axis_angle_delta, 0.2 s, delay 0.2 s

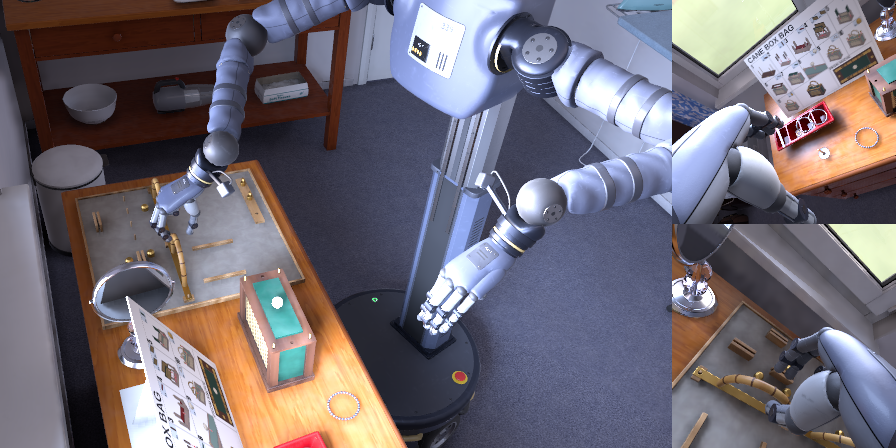R 622 -197 138, 0 0 -100, 95 -30 0, 33, tips 15 22 124, 24 70 125, 6 70 125, -10 40 66, -22 40 59. L 461 419 363, 0 0 -100, -99 17 0, 96, tips 15 12 123, 21 -106 124, 4 -106 125, -13 -107 122, -28 -104 102. Base. Camera 1156 828 1202, -53 -53 -67, -76 64 9

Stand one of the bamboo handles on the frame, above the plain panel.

right position: 0.2 -0.7 -0.5; rotation: -0.30 -0.93 -0.20 0.2; thumb: 0.0 0.0 0.0; index: 0.0 0.0 0.0; middle: 0.0 0.0 0.0; ring: 0.0 0.0 0.0; little: 0.0 0.0 0.0
left position: 0.0 0.1 0.0
